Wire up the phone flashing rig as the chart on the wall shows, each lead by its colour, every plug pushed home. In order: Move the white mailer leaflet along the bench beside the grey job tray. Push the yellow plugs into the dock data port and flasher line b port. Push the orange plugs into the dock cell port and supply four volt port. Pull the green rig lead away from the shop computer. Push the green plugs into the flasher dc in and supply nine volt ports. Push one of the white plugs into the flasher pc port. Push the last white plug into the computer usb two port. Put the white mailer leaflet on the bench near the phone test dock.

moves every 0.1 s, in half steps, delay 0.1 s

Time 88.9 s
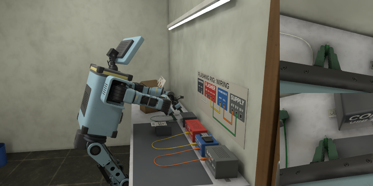C512 R569652664553584507513500401011e537593583 L592651698553585504506500400011e487586705

R519426435500492500500 L507424479500490500500
R528434422500490500500e536460412 L508428470500490500500
R533436422499490502500 L506428469500490500500
R548432408497496498500 L501432473500490500500
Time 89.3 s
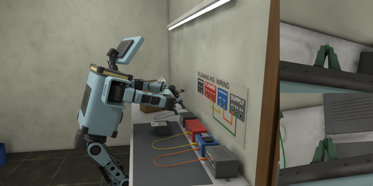C512 R571638655552585513521502402011e543587571 L593636695553584506512500401011e488580706

R562424411499498493500 L502436469502490501500
R541438424498492499500 L499442469502488501500
R537430431498490499500 L495438472500488500500
R534430432500490500500 L493434475500490500500
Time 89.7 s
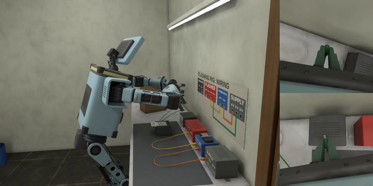C512 R581621634552584514526500403011e546577548 L593620687552584512521501402011e491570705

R537430431500490500500 L493434471500490500500
R539432428500490500500 L495434468499490502500
R538432429500490500500e489460434 L495434468499490502500
R538432429500492500500 L494432469500490500500
